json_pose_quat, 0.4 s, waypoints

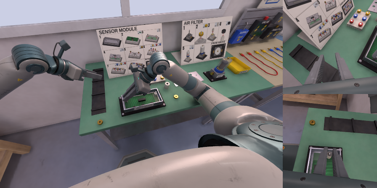R 454 -21 914, 6 62 -78, 99 -10 0, 15. L 589 103 987, 42 -51 -75, -77 -64 0, 34. Camera 124 -14 1372, 58 -17 -80, -28 -96 1
{"right": {"position": [0.454, -0.021, 0.914], "rotation": [0.224, -0.700, -0.632, -0.246], "gripper": 0.015}, "left": {"position": [0.589, 0.103, 0.987], "rotation": [0.152, 0.848, -0.396, 0.319], "gripper": 0.034}}

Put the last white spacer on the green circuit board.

{"right": {"position": [0.455, -0.023, 0.915], "gripper": 0.000}, "left": {"position": [0.590, 0.100, 0.988], "rotation": [0.151, 0.848, -0.396, 0.319]}}
